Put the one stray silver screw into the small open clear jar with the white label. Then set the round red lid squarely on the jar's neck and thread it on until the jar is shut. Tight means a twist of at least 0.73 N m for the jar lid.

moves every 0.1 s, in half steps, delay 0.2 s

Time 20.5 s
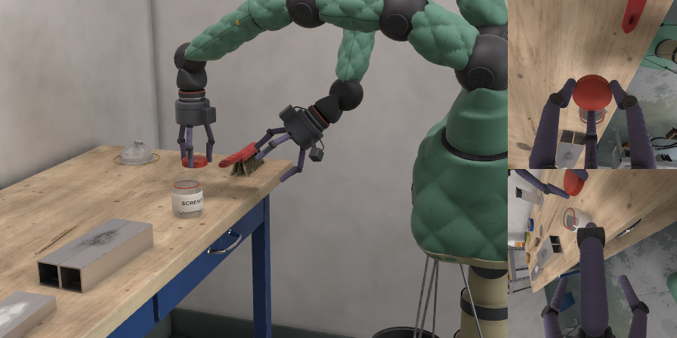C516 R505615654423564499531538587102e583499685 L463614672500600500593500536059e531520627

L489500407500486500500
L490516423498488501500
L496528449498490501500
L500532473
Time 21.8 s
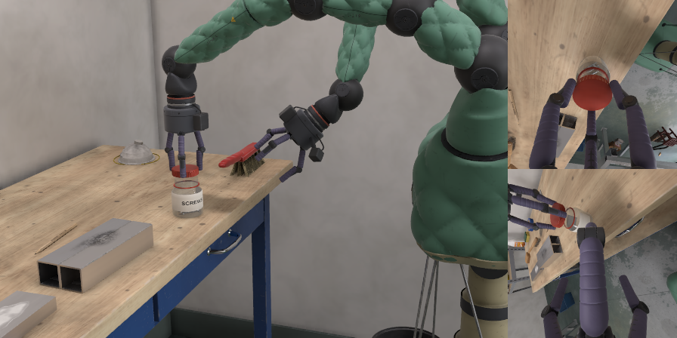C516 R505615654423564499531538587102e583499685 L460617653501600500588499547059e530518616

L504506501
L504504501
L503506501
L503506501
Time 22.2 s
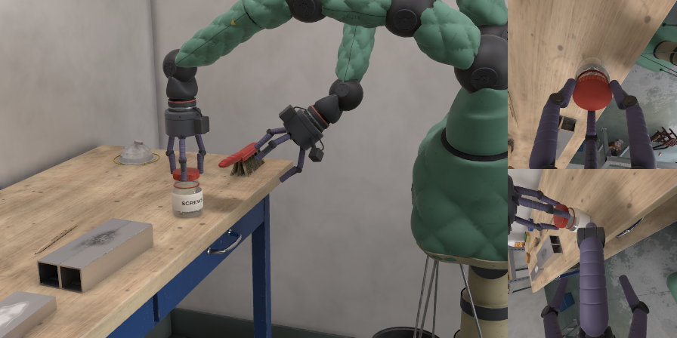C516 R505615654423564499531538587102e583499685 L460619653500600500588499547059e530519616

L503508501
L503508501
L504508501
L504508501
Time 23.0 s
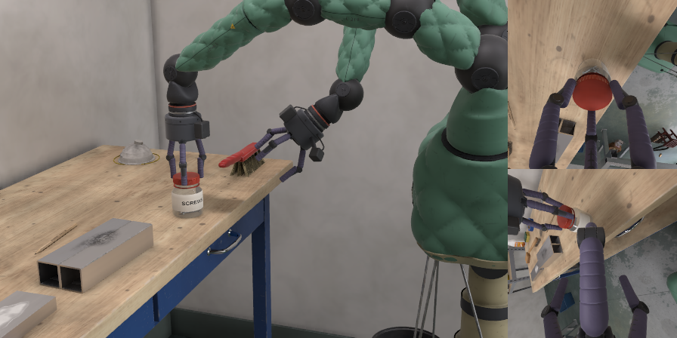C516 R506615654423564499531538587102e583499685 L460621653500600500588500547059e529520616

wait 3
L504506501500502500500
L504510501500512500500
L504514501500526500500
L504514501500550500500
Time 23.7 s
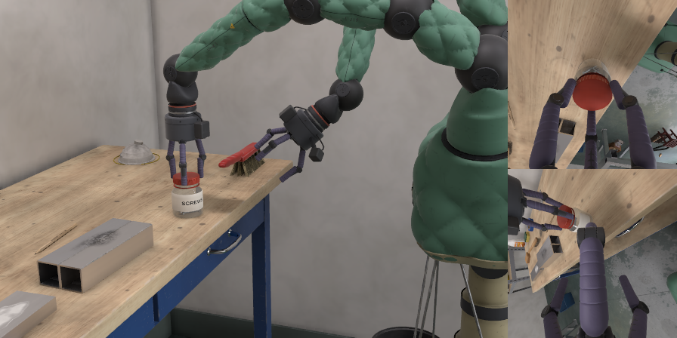C516 R505615654423564499531538587102e583499685 L460621653500600500589500547059e529520616

L504516501500574500500
L504516501500600500500
L504516501500618500500
L504516501500628500500
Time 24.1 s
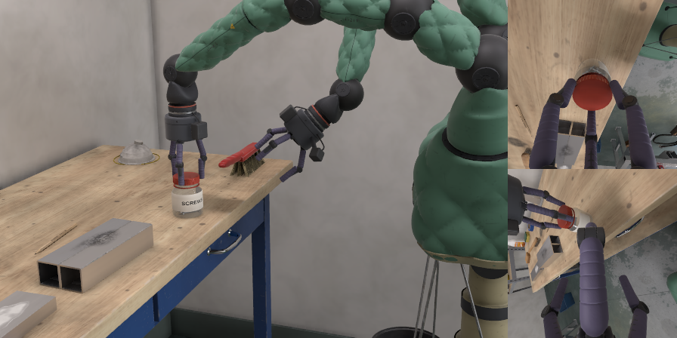C516 R506615654423564499531538587102e583499685 L460621653500600500598500518059e528520616

L504516501501632502500
L504516501501632502500
L504516501501634502500
L504516501500634500500
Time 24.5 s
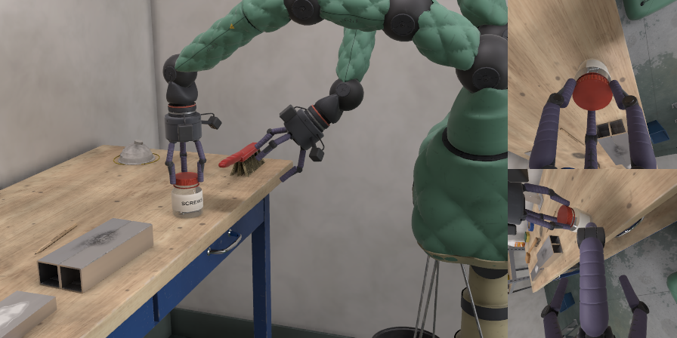C516 R506615654423564499531538587102e583499685 L460621653500600500586500449059e528520616

L504514501500634500500
L504514501500634500500
L504514501501634502500
L504514501501634502500
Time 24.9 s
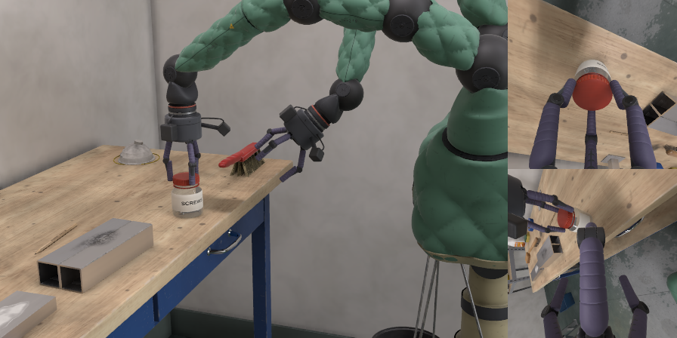C516 R506615654423564499531538587102e583499685 L460621653500600500528500404059e528520616

R500498500 L504514501500634500500
R485506501 L504514501500634500500
R469516502 L504514501500634500500
R448526502 L504514501500634500500
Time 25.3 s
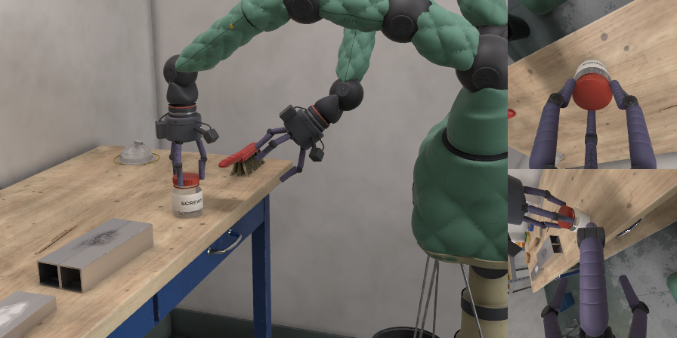C516 R505615654423564499531538587102e582500685 L460622653500600500454500411059e528520616

R431534501 L504514501500634500500
R414540501 L504514501500634500500
R403546500 L504514501500630500500
R399544499 L504514501500614500500
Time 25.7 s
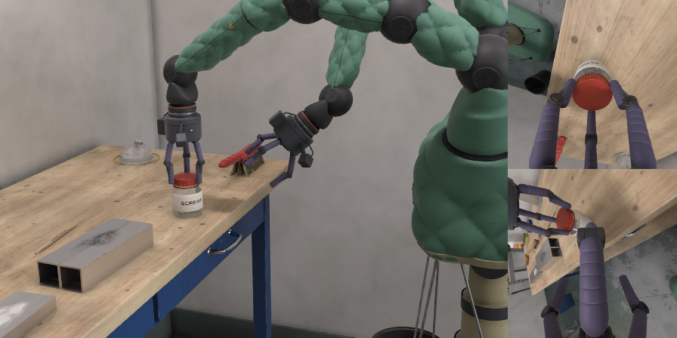C516 R496620654423564499531538587102e576507685 L460622653500600500405500468059e528520616

R401540501 L504512501500590500500
R410532500 L506500500500558500500
R418526499 L506484500
R430518499 L506470500
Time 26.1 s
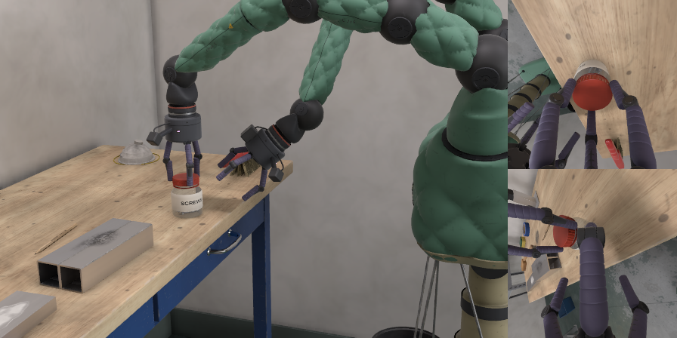C516 R479627654424565499531538587102e568518683 L460622653500600500404500528059e528519616

R441510500 L505456503
R456504500 L505454503
R466500500 L505462503
L503476501
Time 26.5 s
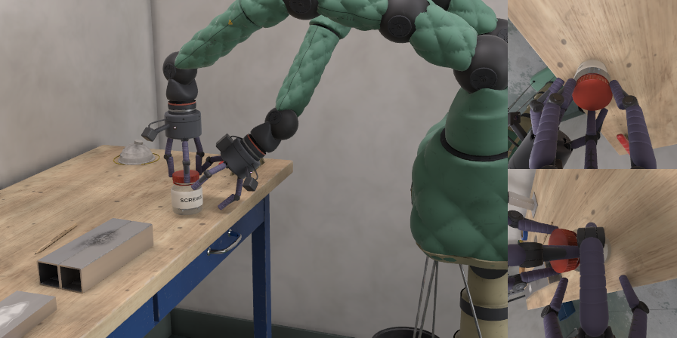C516 R467631654424565499531538587102e563525682 L460618653500600500407500536059e529516616

L503486501
hold
hold
R503496501
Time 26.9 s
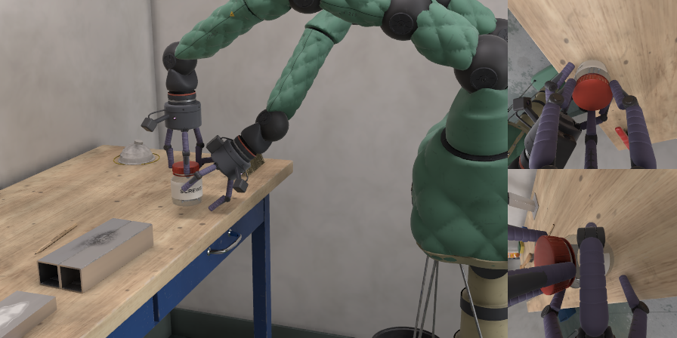C516 R463632654424564499531538587102e562527682 L460614654500600500407500536059e529514615

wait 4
R503496501500500500460 L503496501500502500500
R503496501500500500460 L503496501500504500500
R503498501500500500460 L503496501500506500500
L504496501500508500500
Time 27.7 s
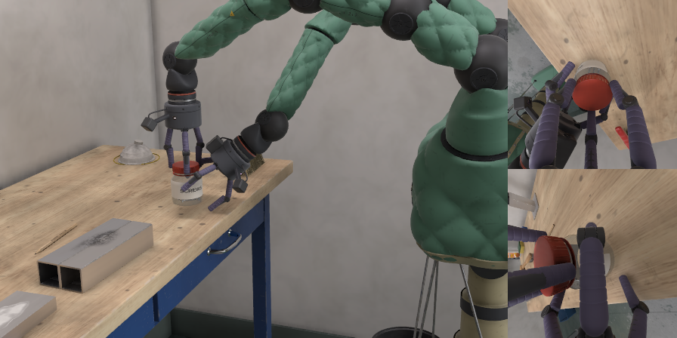C516 R463632654423564499531538587102e562527682 L460614654500600500407500537059e529514615

R503496501500500500460 L504496501501516502500
R504496501500500500490 L505496503500524500500
R504496501500500500490 L505496503500530500500
R503498501500500500490 L503496503500532500500
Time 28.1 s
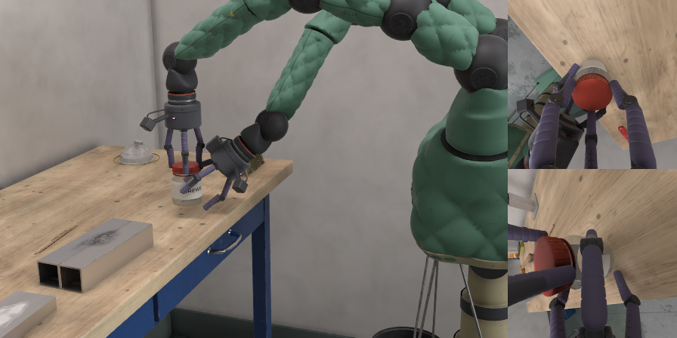C516 R463632654423564499531538587082e562527682 L460614653500600500410500544059e529514615

L503496503500532500500
L503496501500532500500
L504496501500532500500
L504496501500532500500
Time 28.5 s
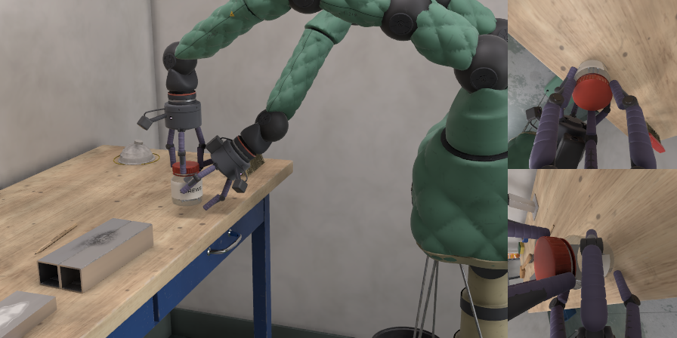C516 R463632654423564499532538587082e562527682 L460615654500600500420500560059e529515616

L504496501500532500500
L503496501500534500500
L503496501501534502500
L504496501501534502500
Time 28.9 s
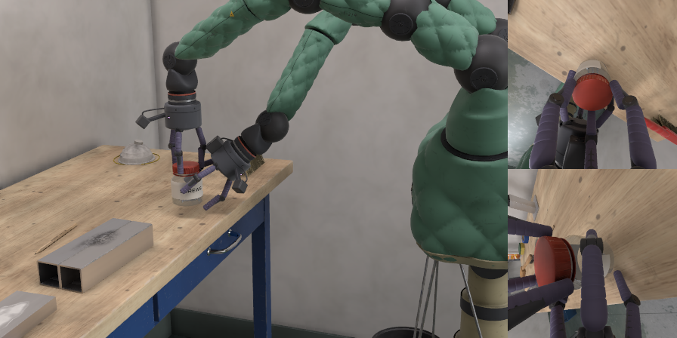C516 R463632654423564500532539586082e562527681 L460615654501600500431501573059e529515616

L504496501501530502500
L504494501501524502500
R502496499 L503496501501520502500
L503496501501516502500
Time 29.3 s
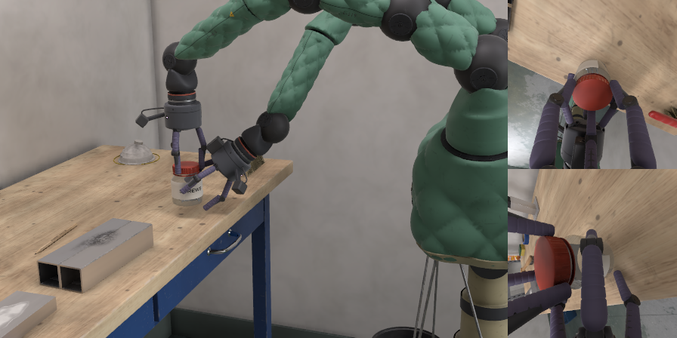C516 R463632654423564501533538586082e562527681 L460615654500600500443500582059e529515616

L503496501501516502500
L503496501501516502500
L504496501501516502500
L505496503501514502500
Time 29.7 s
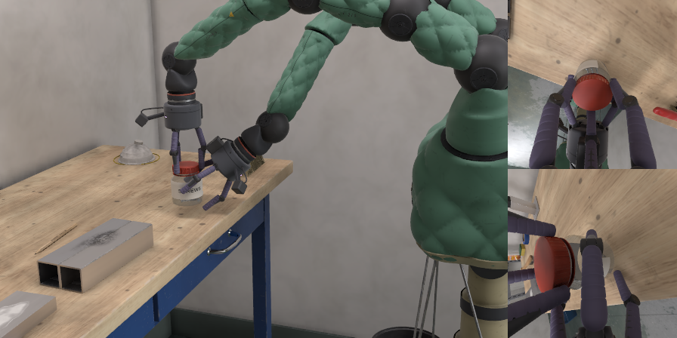C516 R463632654423564501533539586082e562527681 L460615654501600500449501586059e529515616

L505496503501514502500
L505496503500514500500
R502496499499496498490 L505496503500516500500
L504496501500516500500
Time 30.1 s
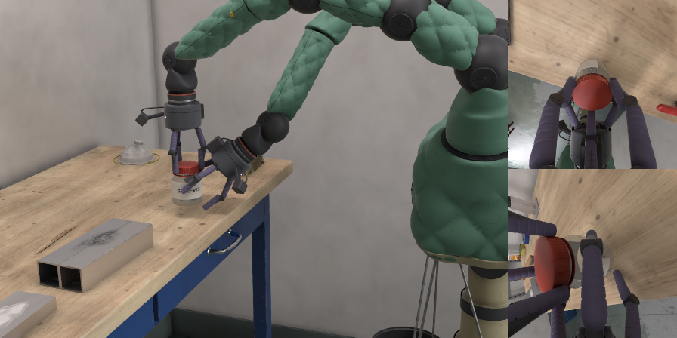C516 R464632654423564501533539586080e562527681 L460615654500600500454500589059e529515615

L504496501501522502500
L504496501501528502500
R503496501500500500500 L504496501500498500500
hold
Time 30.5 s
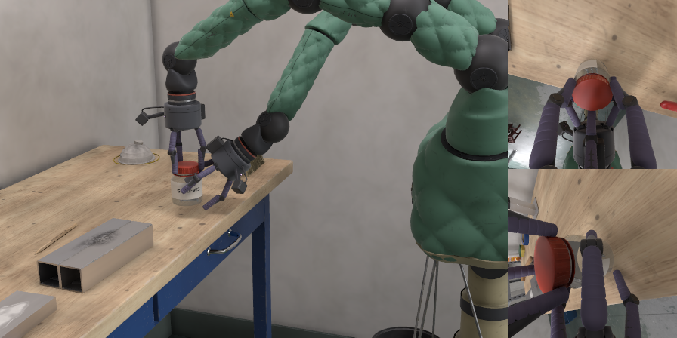C516 R464632654423564502534538586080e562527681 L460615654500600500461500592059e529514615

hold
hold
hold
R503496501500504500522
